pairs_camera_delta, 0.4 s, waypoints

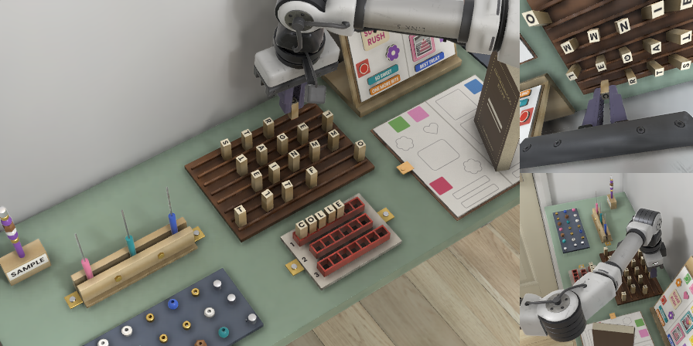R 48 -107 1293, -4 50 86, -89 38 -26, 11. Camera 1769, -2 -61 -79

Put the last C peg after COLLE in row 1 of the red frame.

position x=+28 y=+27 z=-61 rotation rx=+0.6 ry=+18.1 rz=+23.5 grip=-4
